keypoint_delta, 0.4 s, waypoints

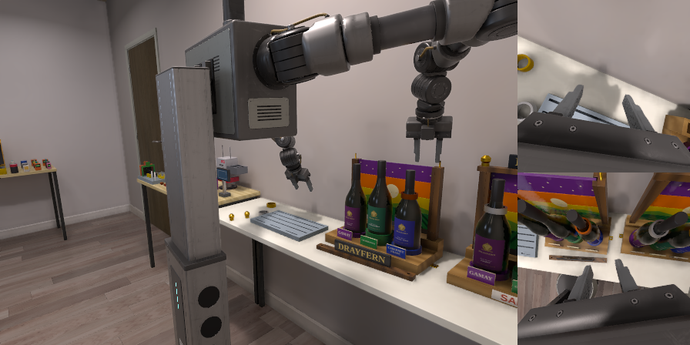R 490 153 917, 17 94 29, 86 0 -51, 41. L 209 382 1518, 37 82 44, 77 0 -64, 72. Base. Camera 542, -1 19 98, 100 4 0

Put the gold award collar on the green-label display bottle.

R500500500 L426541611489501526471500500 B500500500
